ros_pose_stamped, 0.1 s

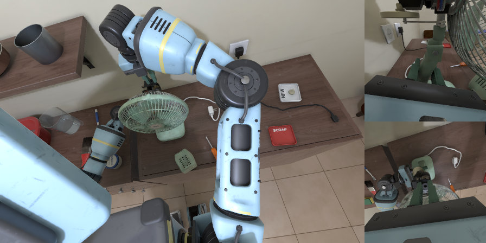R 570 -175 334, 3 -1 -100, -12 -99 1, 14. L 557 -174 144, -9 -99 -13, -96 12 -24, 27. Base. Camera 170 -266 786, 42 6 -91, -26 -95 -18
right_pose: {position: {x: 0.5702, y: -0.1746, z: 0.3341}, orientation: {x: 0.998, y: -0.058, z: 0.015, w: 0.005}}
right_gripper: {position: 0.0137}
left_pose: {position: {x: 0.5574, y: -0.1736, z: 0.1442}, orientation: {x: 0.435, y: -0.614, z: 0.500, w: 0.427}}
left_gripper: {position: 0.0268}
base: {forward: 0.0000, left: 0.0000, turn_left: 0.000}

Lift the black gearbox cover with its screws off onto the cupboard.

right_pose: {position: {x: 0.5698, y: -0.1910, z: 0.3401}, orientation: {x: 0.995, y: -0.102, z: 0.015, w: 0.006}}
right_gripper: {position: 0.0084}
left_pose: {position: {x: 0.5561, y: -0.1744, z: 0.1431}, orientation: {x: 0.438, y: -0.614, z: 0.494, w: 0.434}}
left_gripper: {position: 0.0667}
